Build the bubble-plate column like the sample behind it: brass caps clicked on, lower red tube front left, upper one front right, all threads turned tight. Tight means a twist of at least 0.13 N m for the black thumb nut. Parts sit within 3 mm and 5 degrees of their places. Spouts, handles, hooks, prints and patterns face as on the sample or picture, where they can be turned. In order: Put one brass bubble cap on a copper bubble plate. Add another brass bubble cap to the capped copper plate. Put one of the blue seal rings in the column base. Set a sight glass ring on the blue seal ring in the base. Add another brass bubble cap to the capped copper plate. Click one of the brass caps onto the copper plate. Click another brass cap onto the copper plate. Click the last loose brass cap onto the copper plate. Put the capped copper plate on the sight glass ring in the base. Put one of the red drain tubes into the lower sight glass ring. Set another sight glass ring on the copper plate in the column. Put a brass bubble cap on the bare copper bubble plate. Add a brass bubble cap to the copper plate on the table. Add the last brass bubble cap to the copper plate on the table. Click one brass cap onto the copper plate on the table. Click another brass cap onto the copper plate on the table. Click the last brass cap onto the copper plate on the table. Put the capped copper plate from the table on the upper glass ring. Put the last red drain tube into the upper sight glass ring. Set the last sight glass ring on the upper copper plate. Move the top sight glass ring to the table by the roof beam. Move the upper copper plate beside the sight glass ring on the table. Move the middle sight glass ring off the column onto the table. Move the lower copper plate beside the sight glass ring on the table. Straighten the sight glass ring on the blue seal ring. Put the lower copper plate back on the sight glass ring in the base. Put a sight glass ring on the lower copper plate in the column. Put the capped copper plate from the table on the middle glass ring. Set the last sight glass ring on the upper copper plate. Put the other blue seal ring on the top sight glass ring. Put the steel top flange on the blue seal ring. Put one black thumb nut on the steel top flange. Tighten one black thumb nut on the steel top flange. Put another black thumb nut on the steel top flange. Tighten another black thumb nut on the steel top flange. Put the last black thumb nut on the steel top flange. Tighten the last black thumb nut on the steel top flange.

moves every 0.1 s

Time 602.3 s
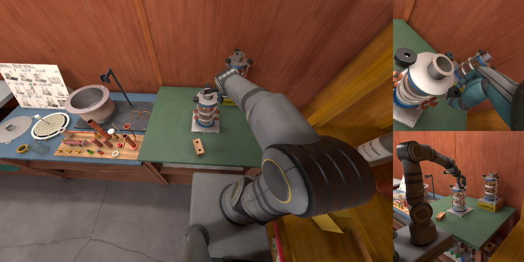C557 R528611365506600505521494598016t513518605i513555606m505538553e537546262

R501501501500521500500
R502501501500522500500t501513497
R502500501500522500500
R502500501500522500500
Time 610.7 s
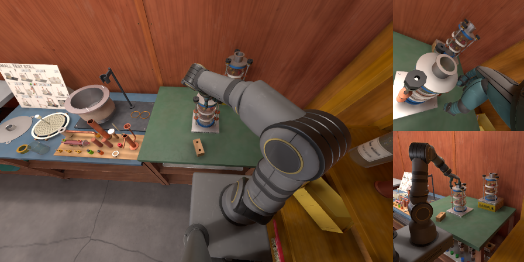C557 R518612359500600500574500567032t513507604i513567605m505536562e541548274

R519500516i501503500
R528500506i500505500
R531500499500500500500i499507500
R526500495i499507500
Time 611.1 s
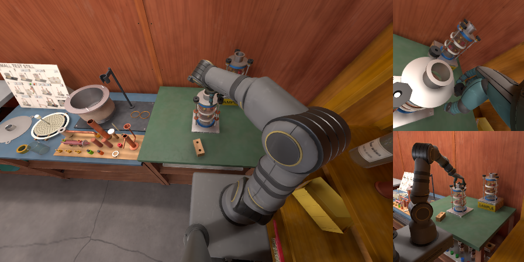C557 R525612363500600500574500567034t513507604i515572605m505536562e542548274

Ri498502500
Ri499500500
Ri499498500
hold
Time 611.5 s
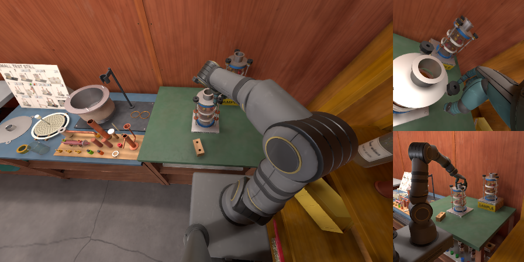C557 R528612362500600500574500567035t513507604i513572605m505536562e541547272

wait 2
R500500500
R498500499
R496499498
R495499497
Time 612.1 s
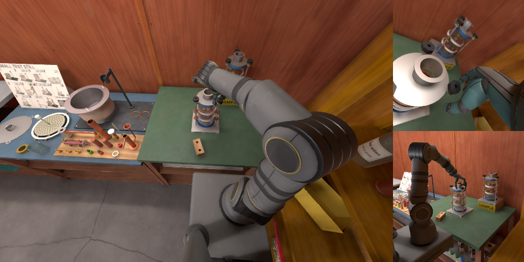C557 R527612361500600500574500567034t513507604i513572605m505536562e541547272

R496499496
R498500495
R499500494
R499500493
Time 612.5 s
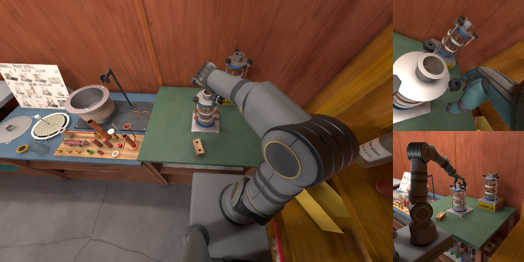C557 R526612360500600500574500567036t513507604i513575605m505536562e540547270

R499500492i500496500
R499500492i500494500
R498500493i500493501
R497500494i500492501
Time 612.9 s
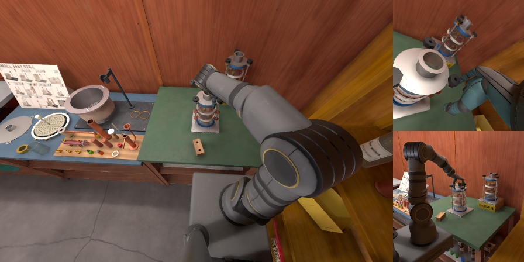C557 R526612357500600500574500567036t513507604i512575605m505536562e538547268

R495500495
R493500496i501492500
R493500497
R492500497i502493500
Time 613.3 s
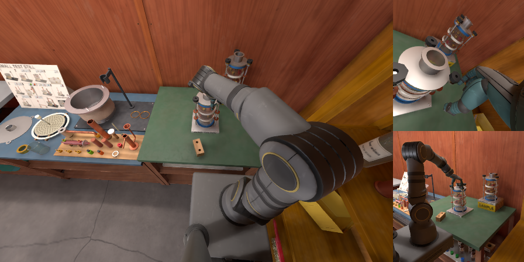C557 R524612355500600500574500567034t513507604i511570605m505536562e538547267

R492500497
R493500498
R494500500i502499500
R494499502i502501500
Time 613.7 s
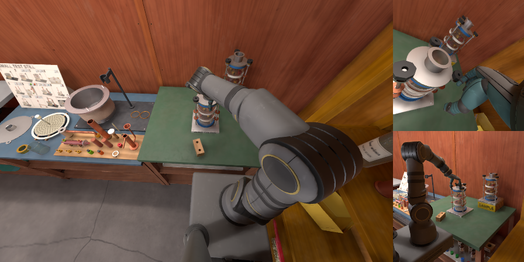C557 R521612355500600500574500567031t513507604i513566605m505536562e538547266

R494500504i502503500
R495500505i501504500
R495500505500500500500i500505500
R495500505
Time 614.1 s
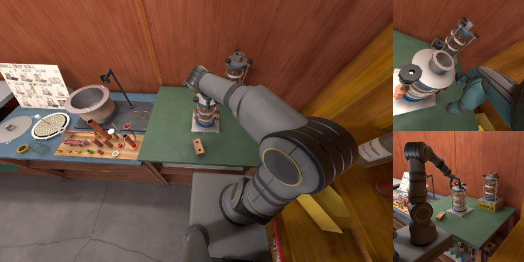C557 R520612356500600500574500567032t513507604i514567605m505536562e539547269

R495500505i500506500
R496501505i500507500
R498501507
R500500508i500506500
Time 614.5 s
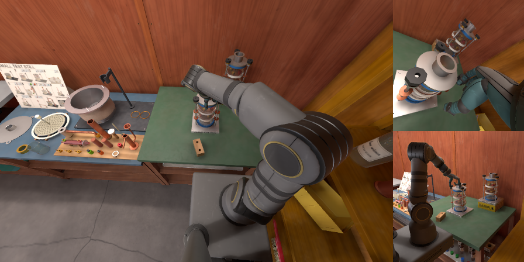C557 R518612357500600500574500567034t513507604i513570605m505536562e540547272

R502500509e507503511
R503501508
R504501508
R504500508i499506500
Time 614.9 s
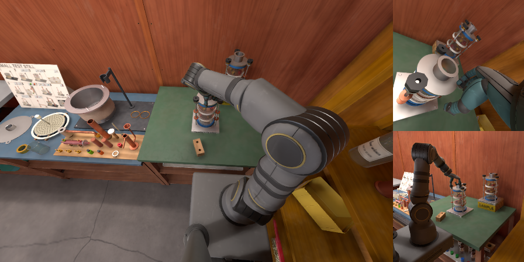C557 R518612360500600500574500567033t513507604i514570606m505536562e542548275

R504500508i499507500
R506500507
R508500506i498506499
R509500504
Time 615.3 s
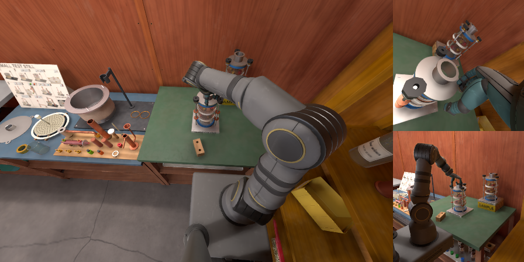C557 R518612362500600500574500568034t513507604i514570606m505536562e543549277

R510500504i498506499
R511500503
R512500504i497509499
R512500503
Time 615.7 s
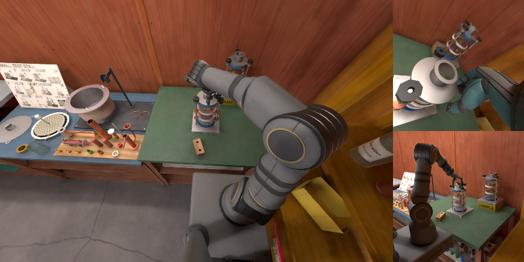C557 R520612363500600500573500568033t513507604i514568606m505536562e543548277

R513500502
R513500499i496511498
R514500498
R510500497i497505499
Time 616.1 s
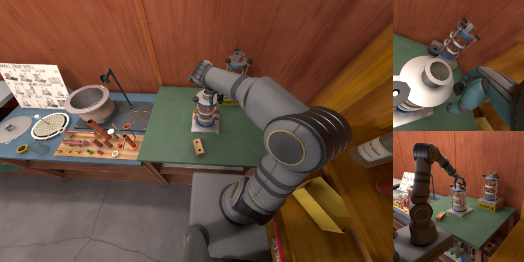C557 R524612363500600500574500567038t513507604i511579604m505536562e543548276

R507500498i501497501
R507500498i502493501
R508499498
R508499498i501495500
